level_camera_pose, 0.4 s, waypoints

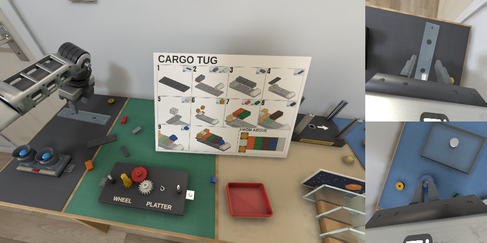R 716 410 293, 39 90 19, 44 0 -90, 11. L -378 397 445, -40 91 9, 22 0 98, 48. Base. Camera 1263, 0 74 68, 100 0 0
R679602323539590519544500410011 L406599361460591509522500598048 B500500500

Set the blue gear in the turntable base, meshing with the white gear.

R666582326536590523554500416000 L405599361
